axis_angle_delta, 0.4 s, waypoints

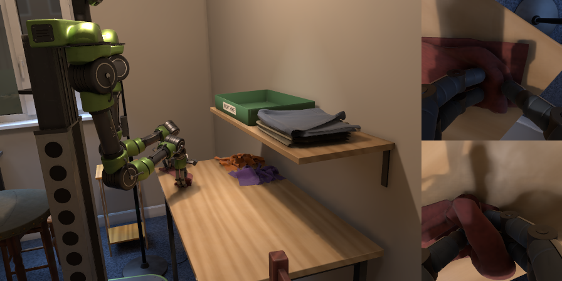R 349 164 20, 0 0 -100, -34 -94 0, 3, tips 0 -20 144, 12 -1 146, -12 0 145. L 279 453 20, 1 1 -100, -55 84 0, 17, tips 0 19 145, 12 -15 146, -12 -15 146. Base. Camera 321 -1434 670, 11 96 -27, 99 -13 -6

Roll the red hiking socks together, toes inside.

right position: 1.6 -4.0 0.0; rotation: -0.98 0.10 -0.17 0.2; gripper: 0.0; thumb: 0.0 1.0 -0.3; index: 0.0 -0.7 -0.4; middle: 0.0 -0.6 -0.3
left position: 1.6 -3.9 -0.3; rotation: -0.51 0.47 0.72 1.0; gripper: 2.1; thumb: 0.0 0.0 0.0; index: 0.0 -0.4 0.1; middle: 0.0 -0.5 0.1
base: 0.0 0.0 0.0
